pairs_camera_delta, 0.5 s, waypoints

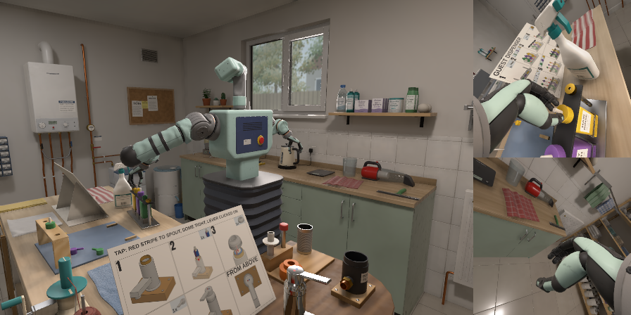R 381 -34 1839, 1 99 17, 100 -1 -1, 40, tips 12 13 104, 18 66 105, 3 66 105. L -539 149 1510, 2 98 18, 100 -1 -8, 15, tips 13 -26 104, 18 -53 105, 4 -53 106. Base. Camera 571, -1 -99 -17

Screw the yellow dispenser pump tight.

R: position x=+2 y=+1 z=+1 rotation rx=-0.1 ry=+0.0 rz=+0.0 grip=+1 thumb thumb_x=+0 thumb_y=+0 thumb_z=+0 index index_x=+0 index_y=+0 index_z=+0 middle middle_x=+0 middle_y=+0 middle_z=+0 | L: position x=+1 y=+14 z=+4 rotation rx=-0.8 ry=-4.8 rz=+0.1 grip=+1 thumb thumb_x=+0 thumb_y=+0 thumb_z=+0 index index_x=+0 index_y=+0 index_z=+0 middle middle_x=+0 middle_y=+0 middle_z=+0 | base forward=+0 left=+0 turn_left=+0.0
